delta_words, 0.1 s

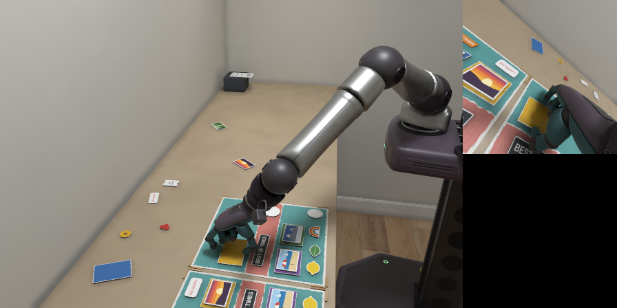R -9 648 774, 5 100 -1, -97 5 23, 32, tips 15 14 112, 16 79 112, 6 45 63, -11 43 56, -22 42 51. Base. Camera 1439, -1 45 90, 100 2 0

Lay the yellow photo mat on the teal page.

R down 5 tipaway 0 close 16t500503499i500497499m500500500r500500500l501500501
